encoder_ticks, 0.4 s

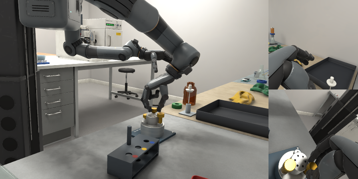R joints 57 45 -77 88 103 -90 -122, 453 -165 95, 0 -1 -100, -99 14 -1, 15, tips 16 32 123, 25 63 124, 6 64 124, -13 40 61. L joints -12 34 -24 117 -1 -21 75, 542 152 215, 43 -64 -64, -90 -29 -32, 96, tips 17 13 122, 29 -106 123, 6 -107 125, -18 -107 121. Torso joints 773. Base. Camera 342 -972 337, 4 98 -21, 100 -3 4
2692,2564,1175,3044,3218,1026,660,15,16,32,123,25,63,124,6,64,124,-13,40,61,1917,2432,1770,3381,2032,1806,2906,96,17,13,122,29,-106,123,6,-107,125,-18,-107,121,773,0,0,2048

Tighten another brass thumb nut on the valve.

2578,2724,1258,3175,3273,1332,1072,2,18,44,119,25,58,122,6,59,122,-13,41,58,1917,2433,1770,3381,2032,1806,2906,96,17,13,122,29,-106,124,6,-107,125,-18,-107,121,772,0,0,2048
